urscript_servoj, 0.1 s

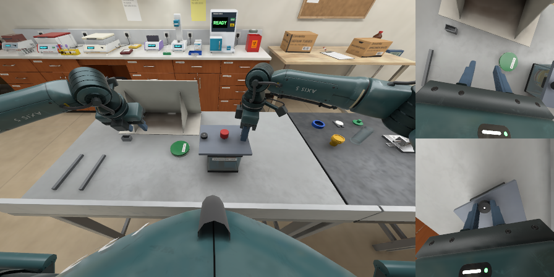R joints 94 32 -94 93 -87 88 164, 484 -121 142, 0 1 -100, -97 23 0, 25. L joints 87 63 -82 122 -111 84 63, 470 261 179, 43 3 -90, 8 -100 0, 40. Torso joints 468. Base. Camera 110 3 498, 70 2 -71, 3 -100 0
servoj([1.6333, 0.5580, -1.6354, 1.6299, -1.5128, 1.5283, 2.8691]) # right
rq_move(197) # right
servoj([1.5146, 1.1047, -1.4253, 2.1246, -1.9422, 1.4594, 1.1078]) # left
rq_move(161) # left
set_torso([0.468])
set_base([0.000, 0.000, 0.0000])

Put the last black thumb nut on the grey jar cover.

servoj([1.6286, 0.5576, -1.6327, 1.6247, -1.5083, 1.5349, 2.7599]) # right
rq_move(162) # right
set_base([0.000, 0.000, -0.0001])
